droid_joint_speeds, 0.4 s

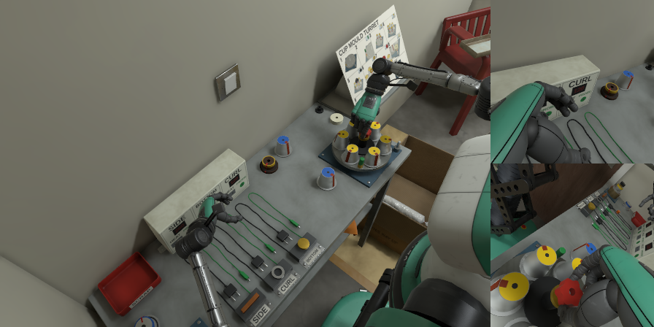R joints 78 79 -85 75 127 -89 -105, 398 -453 124, 0 1 -100, -12 99 1, 19, tips 14 22 124, 15 69 125, 6 44 69, -10 41 61, -21 40 56. L joints 48 38 -42 85 88 -57 17, 555 71 162, -25 -66 -71, -94 35 0, 54, tips 15 -12 125, 24 -81 126, 7 -81 125, -10 -40 66, -22 -39 59. Torso joints 324. Base. Camera 145 384 1000, 45 -43 -78, -77 -63 -10

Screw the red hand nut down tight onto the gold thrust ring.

[-0.13, 0.70, -0.03, 0.92, -0.17, 1.42, 1.77, 0.95, 0.000, 0.000, 0.000, -0.001, 0.002, 0.002, 0.000, 0.000, -0.009, 0.000, 0.002, -0.007, -0.002, 0.004, -0.007, 0.01, 0.00, 0.00, 0.01, 0.00, -0.01, 0.01, 0.43, 0.000, 0.000, 0.000, 0.000, 0.000, 0.000, 0.000, 0.000, 0.000, 0.000, 0.000, 0.000, 0.000, 0.000, 0.000, -0.004, 0.000, 0.000, 0.000]
